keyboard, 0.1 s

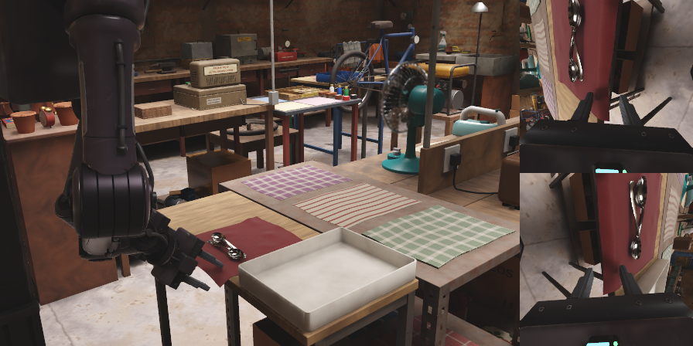R -125 527 940, 60 67 44, 54 -75 39, 45. L -216 528 1067, 61 66 43, -54 75 -39, 45. Base. Camera 526, -1 30 95, 100 3 0

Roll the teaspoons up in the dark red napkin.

R> i2 l2 x5 L> r1 w3 i2 l2 x5
